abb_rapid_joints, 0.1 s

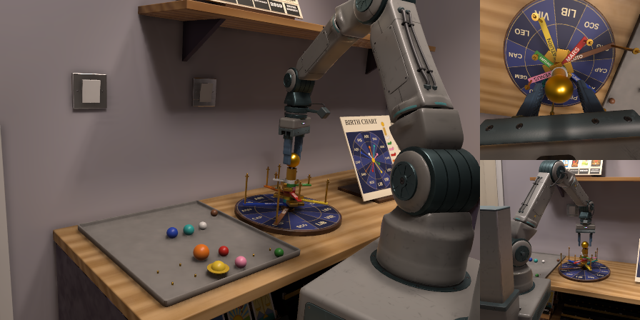R joints 35 29 7 97 -4 54 -34, 515 -253 174, 0 0 -100, -14 99 0, 53. Torso joints 507. Base. Camera -127 722 423, 64 -74 -22, -75 -66 6
MoveAbsJ [34.6,28.9,7.3,97.2,-4.4,54.3,-33.6], vmax, fine, tool0;
g_MoveTo 53.3;
Set_torso [507.1];
Set_base [0.0,0.0,0.0];

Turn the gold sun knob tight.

MoveAbsJ [39.8,29.3,14.3,97.4,-8.7,54.5,-61.0], vmax, fine, tool0;
